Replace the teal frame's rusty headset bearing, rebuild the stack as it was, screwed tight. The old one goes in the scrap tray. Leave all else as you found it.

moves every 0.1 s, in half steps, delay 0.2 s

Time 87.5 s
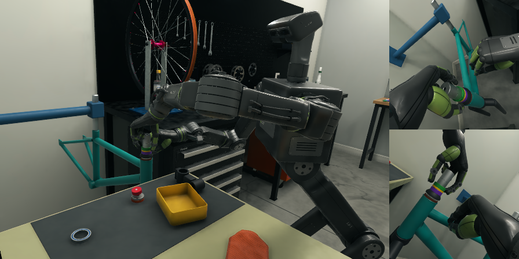C516 R461596494439570462441428463000t514541623i521551626m504550625r488551622l472553609e558602570 L462582471500600500585500447043t515483625i523424626m506424625r490460566l479461560e516519390

Rt501502499i500498499
L500496500
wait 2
L502498500
hold
Lt500493500i500506500m500506500
L504498501t500487500i500513500m500512500
L504498501502500502500t500488500i500513500m500512500
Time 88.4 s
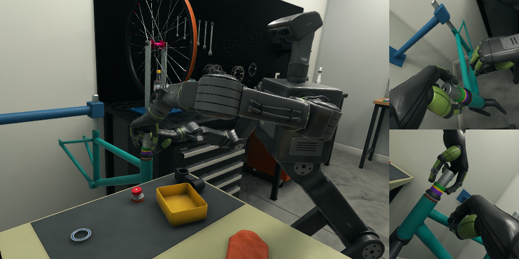C516 R461596494439570462441428463000t515541623i521551625m504550625r488551622l472553609e558602570 L462582471500600500585500447041t515481625i523425626m506425625r490460566l479461560e516519390

Lt501499500i500500499m500499500
Lt502495498i499499499m500497499r500500498l500499498
Lt502491497i499500498m500499498r500500497l501500497
Rt501503500i499497499 L502496500t501492498i500502499l501499497
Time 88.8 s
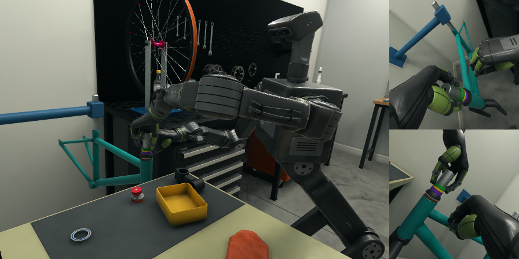C516 R461596494439570462441428463000t515541623i521551625m504550625r488551622l472553609e558602570 L462581472499600500585501447032t515478625i524431625m506431625r490460566l479461559e516519390

L502488500t501490498i500505499m500504499r500500497l501499497
L502478500r500500497
L502464500r500500497l500500498
L502452500r500500497l500500498
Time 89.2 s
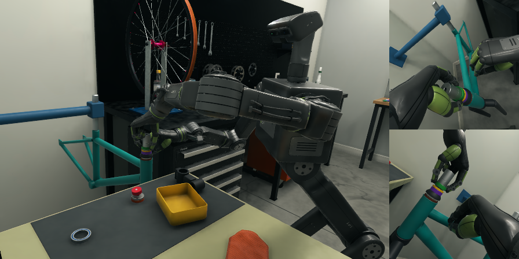C516 R461596494439570462441428463000t514542624i521552626m504550625r488551622l472553609e558602570 L462580471499600500585501447029t515476624i524431625m506432624r490460562l479460556e516519390

Ri500497499 L502448500l500500498
L504450501r500499497l500499498
L504460501l500499498e506478503
L502472500
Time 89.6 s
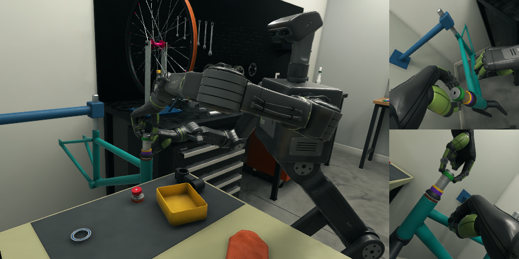C516 R461596494439570462441428463000t515542624i521552626m504550625r488551622l472553609e558602570 L462570472499600500585501447029t515476624i524431625m506432624r491460559l479460553e517515390

L502486500i499505499r499499499l500499499
hold
hold
Lr500499499l500500499
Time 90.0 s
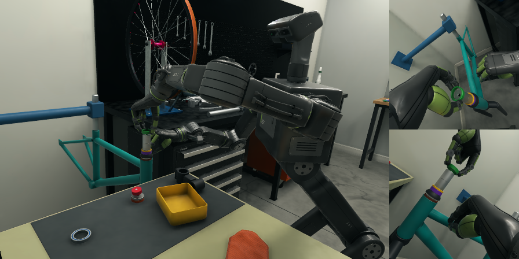C516 R461596494439570462441428463000t515542624i521552626m504550625r488551622l472553609e558602570 L462566472499600500585501447029t515476624i524431625m506432625r490459557l478458551e518512390

hold
hold
L502500498
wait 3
L502488498
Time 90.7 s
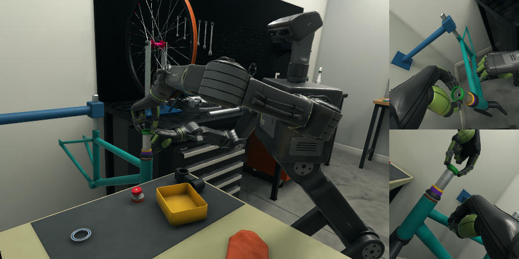C516 R461596494439570462441428463000t515542624i521552626m504550625r488551622l472553609e558602570 L462567472499600500585501447029t515476624i524431625m506432625r490458556l478458551e518512390

L503476496
L502468484
L505470468
Rt501502499 L504484444
L501502423e530510444
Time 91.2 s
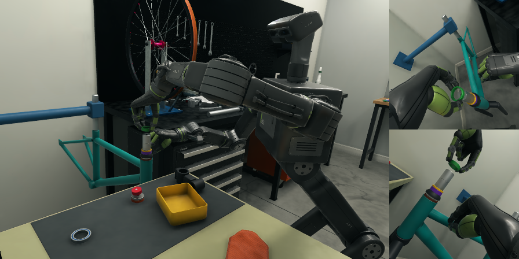C516 R461596495439570462441428463000t515542624i521552626m504550625r488551622l472553609e558602570 L462562469499600500585501447029t515476624i524431625m506432625r490458556l478458551e520511387

L501516407e535518436
L502518401e542524431
L502520399e543524437
L500522401
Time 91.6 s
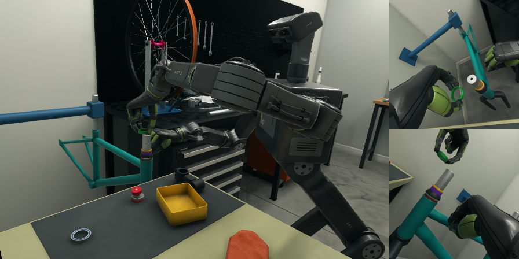C516 R461596494439570462441428463000t515542624i521551626m504550625r488551622l472553609e558602570 L462563452499600500585501447029t515476624i524431625m506432625r490458556l478458551e527514374

L500520401
L502518401
L502518399
L500520399
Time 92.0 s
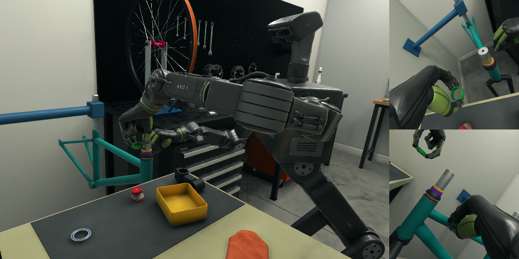C516 R461596494439570462441428463000t515542623i521551626m504550625r488551622l472553609e558602570 L462568431499600500585501447029t515476624i524431625m506432625r490458556l478458551e538521362

L500526403e543520468
L501532409e538520473
L501550425e529522480
L500568445
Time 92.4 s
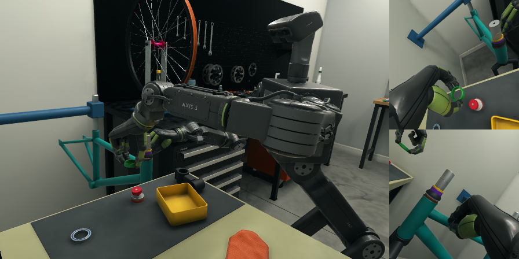C516 R461596494439570462441428463000t515542623i521551626m504550625r488551622l472553609e558602570 L462574409499600500585501447029t515476624i524431625m506432625r490458556l478458551e547526354

L500578470
L500576488
L500560498
L502540502
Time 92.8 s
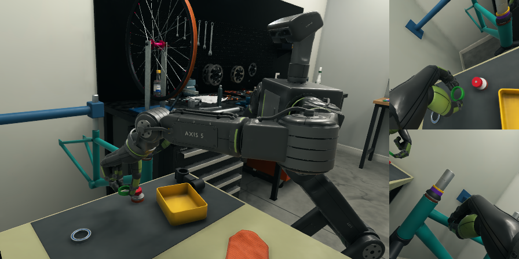C516 R461596494439570462441428463000t515542623i521551626m504550625r488551622l472553609e558602570 L462589399500600500585500447029t515476624i524431625m506432625r490458556l478458551e549532352

L501524504
L502516502
hold
hold
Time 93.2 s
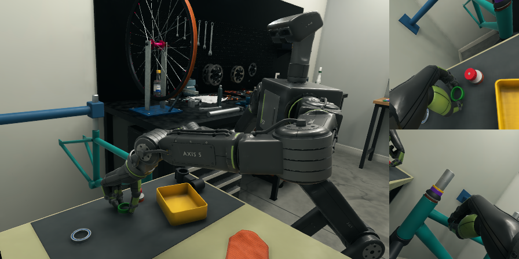C516 R461596494439570462441428463000t515542623i521551626m504550625r488551622l472553609e558602570 L462597399499600500585501447029t515476624i524431625m506432625r490458556l478458551e549534353

Lt502492499m500504499r500499499
hold
Lt501494499i499504499m500503499r500499500
Lt500498500i500501500m500501500r500500501
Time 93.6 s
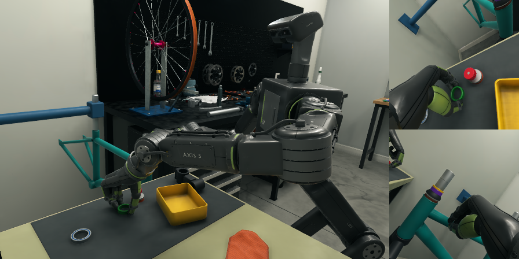C516 R461596494439570462441428463000t515542623i521551626m504550625r488551622l472553609e558602570 L462597399499600500585501447029t515476624i524431625m506432625r490457556l478458551e548534353

Lt500501500i500499500m500499500
Lt500503500i500497500m500496500r500501500
Lt500505500i500495500m500495500
Lt500507500i500495500m500494500r500502504l501502502
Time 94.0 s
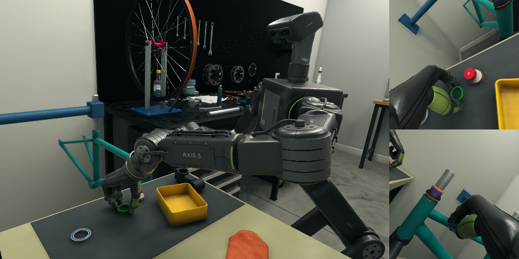C516 R461596494439570462441428463000t515542623i521551626m504550625r488551622l472553609e558602570 L462597399499600500585501447031t515476624i524430625m506431625r490457556l478458551e548534353

Lt500507500r500501504l501502505
Lt500508500l500501504
Lt500508501r500501506l499499504
Lt500508501l500501504
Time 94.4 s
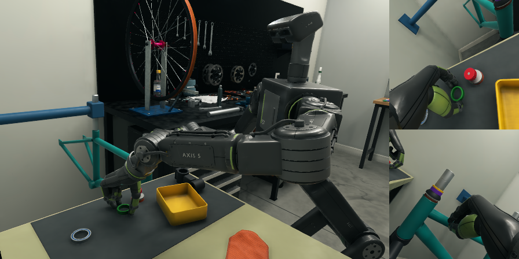C516 R461596494439570462441428463000t515542623i521551626m504550625r488551622l472553609e558602570 L462598399499600500585501447040t515479624i524424625m506424625r490459560l479460554e548534353

Ll501501504
L504492501t500507501r500500502
L506478501
L504450501t500501500l500500501
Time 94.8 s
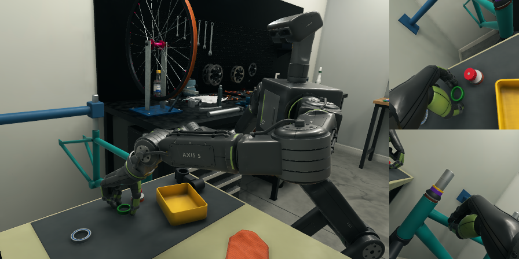C516 R461596494439570462441428463000t515542623i521551626m504550625r488551622l472553609e558602570 L462597399500600500585500447046t515485624i524424625m506424625r490460565l479461559e548534353

L503426507t500496500
L503410523t500495500e497466504
L504408543e488458510
L502424569
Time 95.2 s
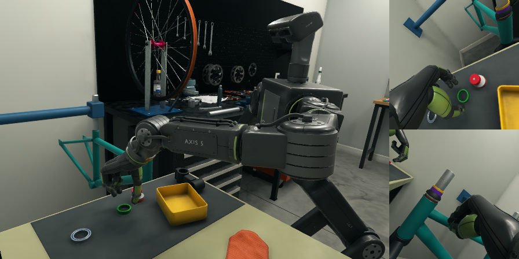C516 R461595494439570462441428463000t515542623i521551626m504550625r488551622l472553609e558602570 L462584400499600500585501447045t515484625i524424625m506424625r490460566l479461560e549530352

L503444591
Rt501503500i500496499 L502460601
L503468606
L503474607e449470545
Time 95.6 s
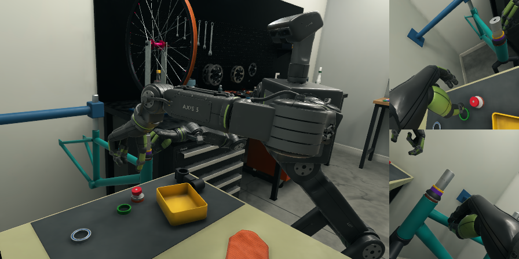C516 R461596494439570462441428463000t515541624i521551626m504550625r488551622l472553609e558602570 L462571418499600500585501447043t515483625i524424625m506424625r490460566l479461560e542523358

Rt501503499i499497499 L503474607e448466553
Rt501502499 L503472607e449468557
L505474606e451472562
Ri500497499 L503472606e452472568
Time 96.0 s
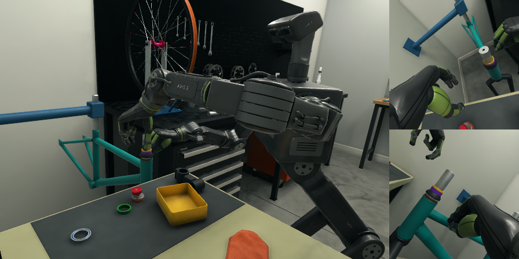C516 R461596494439570462441428463000t515542624i521551626m504550625r488551622l472553609e558602570 L462566441500600500585500447043t515483625i524424625m506424625r490460566l479461560e531516369

L503476604e455474572
L503482595e462480569
L503494581e469488560
L502520555
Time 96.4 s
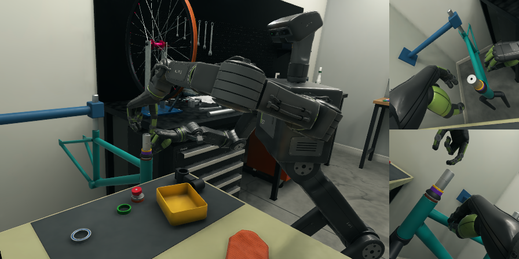C516 R461596494439570462441428463000t515541624i521551626m504550625r488551622l472553609e558602570 L463561463500600500585500447043t515483625i524424625m506424625r490460566l479461560e522511384

L502548531
L502570512
L502580502
L500568498e490530503
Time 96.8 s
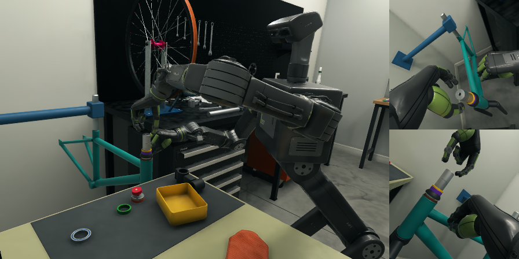C516 R461596494439570462441428463000t515541624i521551626m504550625r488551622l472553609e558602570 L463570472500600500585500447043t515483625i524424625m506424625r490460566l479461560e517514390

L502550498
L502532500
L502524498
L502510498500500500500
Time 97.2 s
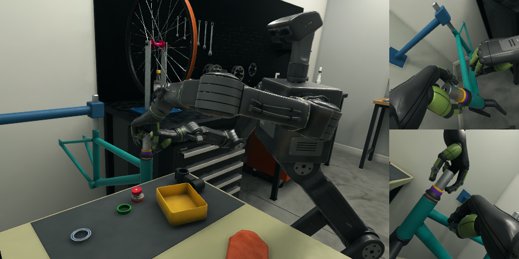C516 R461596494439570462441428463000t515541624i521551626m504550625r488551622l472553609e558602570 L463582472500600500585500447043t515483625i524424625m506424625r490460566l479461560e516520390

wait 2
L502498500
Lt500493500i500506500m500505501
Lt500487500i500512500m500511501
L500496498i500512500m500512500
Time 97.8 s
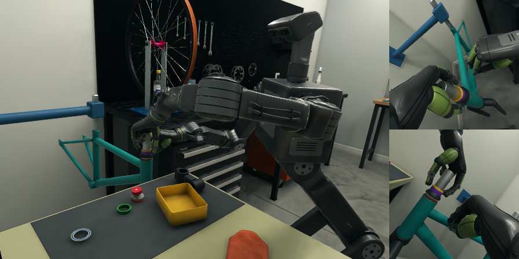C516 R461596494439570462441428463000t515541624i521551626m504550625r488551622l472553609e558602570 L463584472500600500585500447043t515482625i524424625m506424625r490460566l479461560e516520390

Lt500498499i500501500m500501499
Lt501494498i499500499m500500498r500499498l500500498
Lt501492497m500500498r500500497l501500497
Lt501490498i499504499m500504499
